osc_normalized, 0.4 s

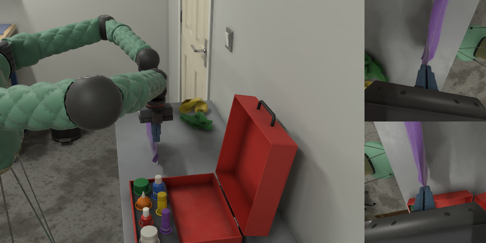R 657 -123 141, 0 0 -100, 100 6 0, 2. L 656 109 141, 0 0 -100, -100 0 0, 2. Base. Camera 531 -1376 831, 15 88 -45, 99 -17 1

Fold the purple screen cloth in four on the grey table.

[-0.138, 0.133, -0.045, 0.000, 0.004, 0.032, 0.96, -0.141, 0.129, -0.045, 0.000, 0.000, 0.000, 0.96, 0.000, 0.000, 0.000]
